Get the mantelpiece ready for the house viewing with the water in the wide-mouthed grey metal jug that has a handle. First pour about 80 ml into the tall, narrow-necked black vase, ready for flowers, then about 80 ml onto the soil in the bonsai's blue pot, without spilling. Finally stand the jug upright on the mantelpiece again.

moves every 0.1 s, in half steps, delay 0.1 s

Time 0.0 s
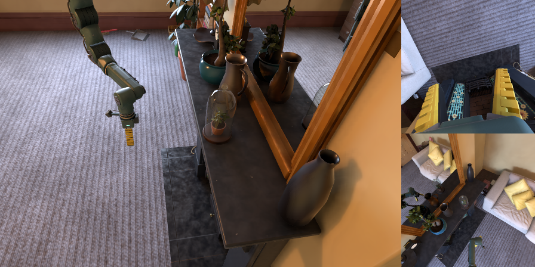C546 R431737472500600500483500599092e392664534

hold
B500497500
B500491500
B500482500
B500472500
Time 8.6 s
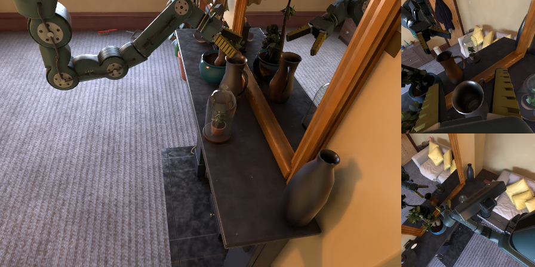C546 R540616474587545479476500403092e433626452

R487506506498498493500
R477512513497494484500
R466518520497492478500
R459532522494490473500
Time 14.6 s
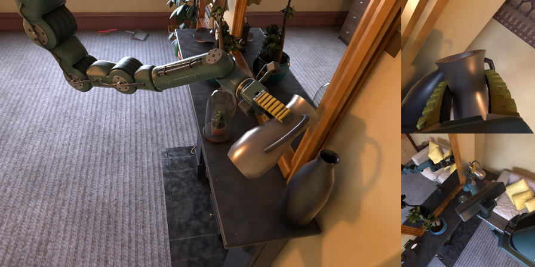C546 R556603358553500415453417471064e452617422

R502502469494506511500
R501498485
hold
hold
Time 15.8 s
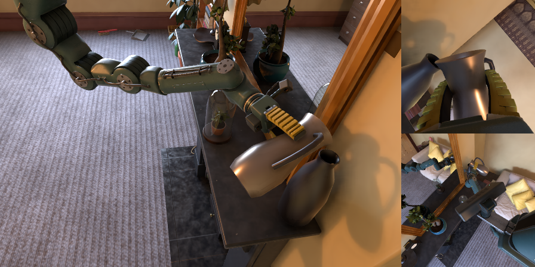C546 R559604346550498413466408483064e457612417

R524502468485498526500
R521502475485498525500
R516500484489498521500
R511496493491500520500
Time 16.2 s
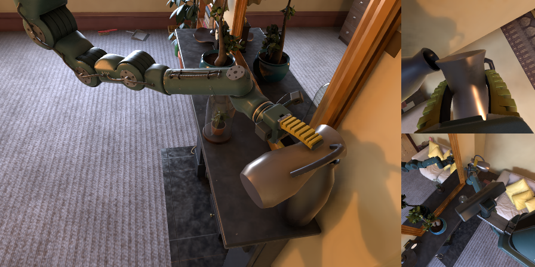C546 R564605339552498415483402491064e462606413

R507494498492500516500
R506492502492500512500
hold
R502492501496500505500
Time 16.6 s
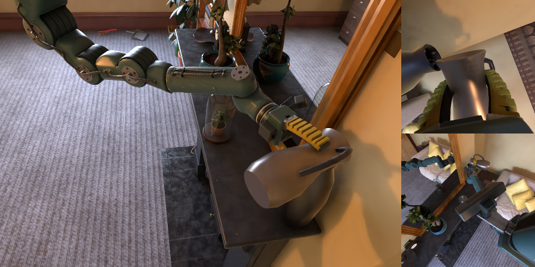C546 R566605338552500415493400496064e463603412

hold
hold
R502496501496500505500
hold
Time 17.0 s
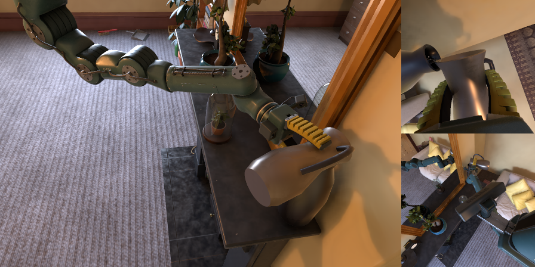C546 R566604338552500415495400497064e463602412

hold
R503498499499500504500
R503496499
R502494501496500505500
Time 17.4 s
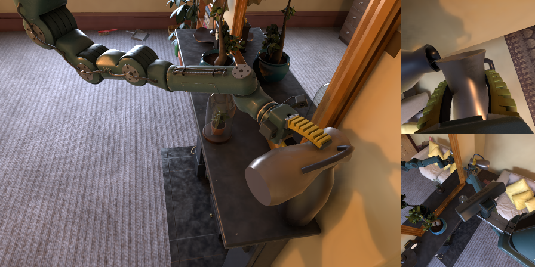C546 R566604338552500415496400498064e464602412

hold
hold
R501496498499500504500
R501496498496500505500
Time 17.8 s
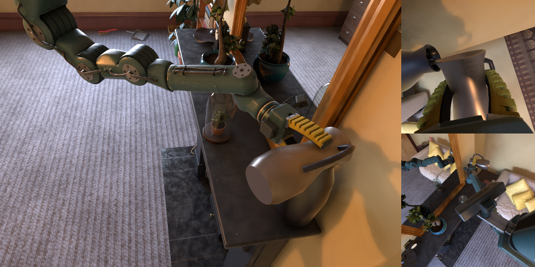C546 R567604339552500415497400499064e464601412

hold
R502496501
R502496501499500504500
R502494501
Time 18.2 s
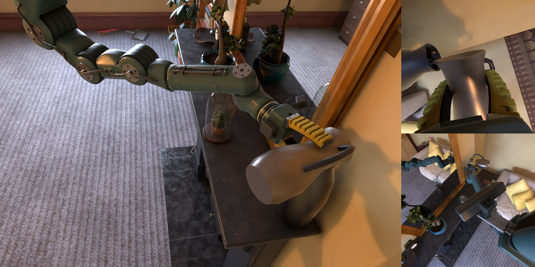C546 R567604338552500415499400500064e464601412

R502494501497500503500
R502496501496500505500
hold
hold
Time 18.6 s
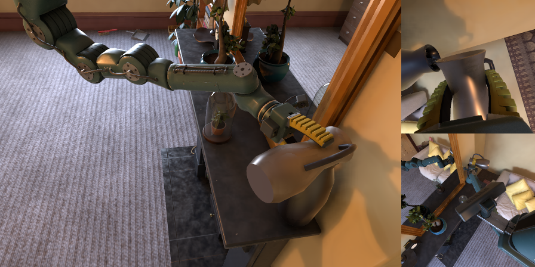C546 R567603339552500415500400500064e464601412

R499500497501500496500
R493506496508500484500
R491512495513500475500
R492512493515500474500
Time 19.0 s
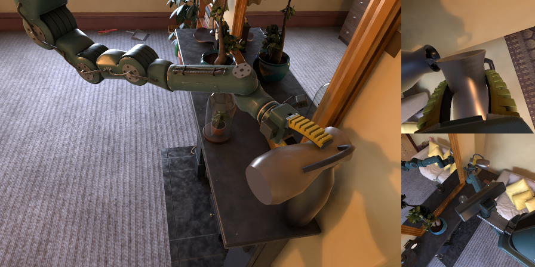C546 R566604338552500415494400497064e463602412

R494506494515500474500
R495504496513500473500
R498502499512500477500
R498502499508500484500
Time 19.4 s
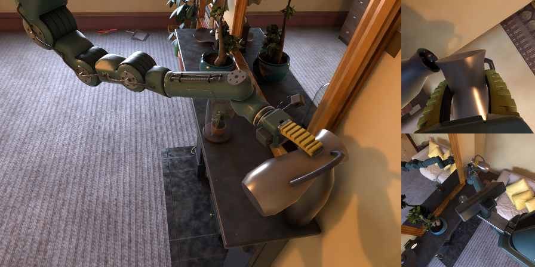C546 R564607337552499415472405484064e462607412

R501498498503500491500
hold
hold
hold
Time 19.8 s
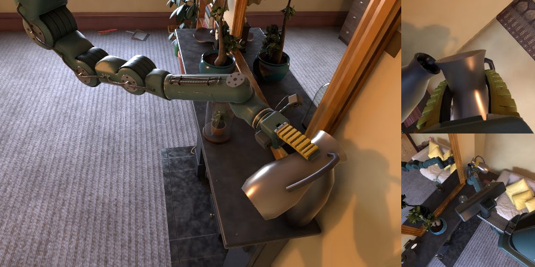C546 R564608337552498415463409480064e462609412

hold
R500496500
hold
hold
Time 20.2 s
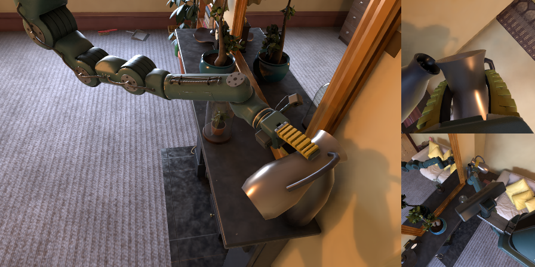C546 R564607337552498415463409480064e462609412

hold
hold
hold
R497488497500500500500
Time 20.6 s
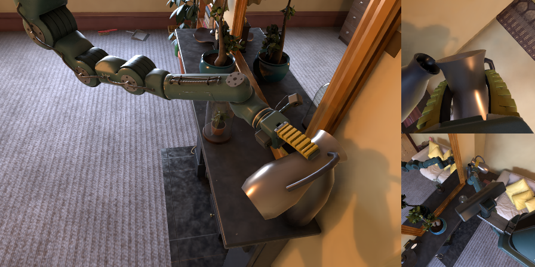C546 R564607337552498415463409480064e462609412

R490478499501500498500
R482474517501500498500
R475476542501500498500
R471482568
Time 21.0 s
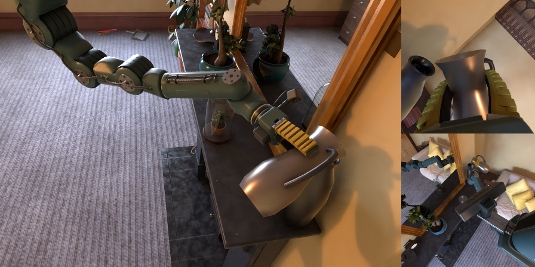C546 R562604338552498415461410478064e460610412

R469484587498502499500
R467490597497502501500
R468490601
R468492601
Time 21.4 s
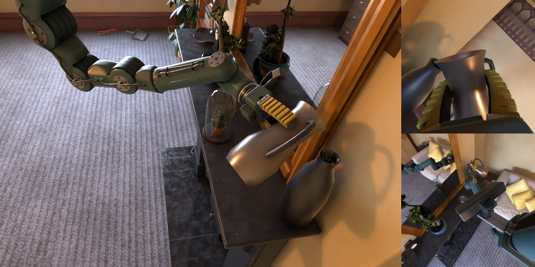C546 R555601356551498414460411478064e452617422

R468492601497502503500
R468494601
R468494601
R466496600497500503500
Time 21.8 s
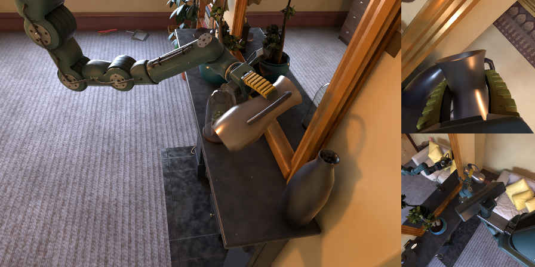C546 R548600378551498414461410479064e445622432

R466496600
R464496600
R462498599
R460500598497502503500
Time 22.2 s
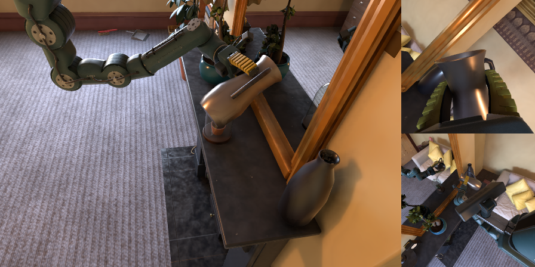C546 R541600399551498414462410479064e439626441

R459500596
R455502595
R452508593497498501500
R452516593497496501500
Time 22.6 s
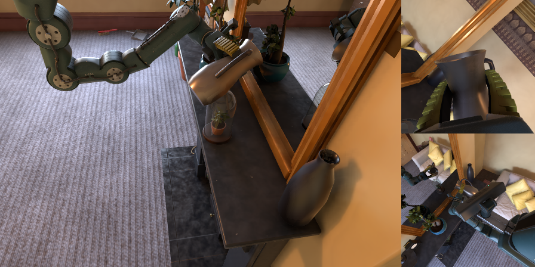C546 R531600420550498414462410480064e434628449

R456522593499494502500
R460532592499492504500
R465540592497490503500
R467548592497490501500
